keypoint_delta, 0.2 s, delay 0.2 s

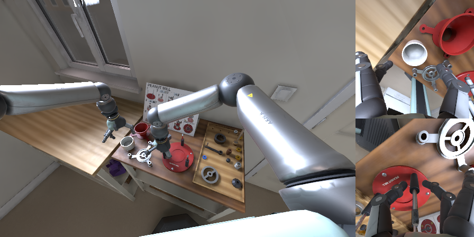R -78 630 338, 0 100 4, -69 -3 72, 32, tips 0 -26 145, 23 100 131, 0 24 147, -23 101 131. L -326 576 431, 1 100 0, 95 -1 31, 96, tips 0 58 145, 23 -99 132, 0 -56 146, -23 -102 129. Base. Camera 694, 0 71 70, 100 0 0

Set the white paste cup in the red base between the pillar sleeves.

R500482500t500500500i500502498m500500500r500501499 L501510500493500500502499501t500500500i500496496m500500500r500499500 B500500500
